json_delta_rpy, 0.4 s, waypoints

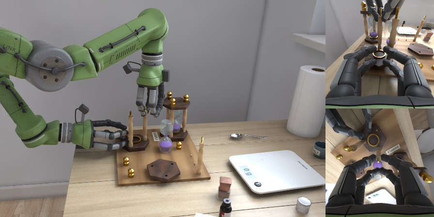R 526 87 126, 0 0 -100, 50 86 0, 8, tips 19 -14 146, 18 9 147, -18 5 146, -18 -6 146. L 438 85 49, 98 11 -16, 11 -99 1, 13, tips 18 15 146, 18 -15 146, -18 -15 147, -18 15 146. Base. Camera 414 -733 506, 16 90 -41, 99 -16 4

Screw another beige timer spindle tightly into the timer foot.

{"right": {"position": {"x": -9.2, "y": -8.6, "z": -0.4}, "rotation": {"roll": -0.2, "pitch": 0.3, "yaw": -41.7}, "grip": 0.00, "thumb": {"thumb_x": -0.1, "thumb_y": 9.0, "thumb_z": -4.0}, "index": {"index_x": 0.0, "index_y": -14.0, "index_z": -7.0}, "middle": {"middle_x": 0.0, "middle_y": -12.0, "middle_z": -6.0}, "ring": {"ring_x": 0.0, "ring_y": 12.0, "ring_z": -6.0}}, "left": {"position": {"x": -2.1, "y": 3.4, "z": -9.6}, "rotation": {"roll": -0.1, "pitch": 1.1, "yaw": 0.2}, "index": {"index_x": 0.0, "index_y": -0.7, "index_z": 0.8}, "middle": {"middle_x": 0.0, "middle_y": -1.7, "middle_z": 0.9}, "ring": {"ring_x": 0.0, "ring_y": 1.2, "ring_z": 0.3}}}
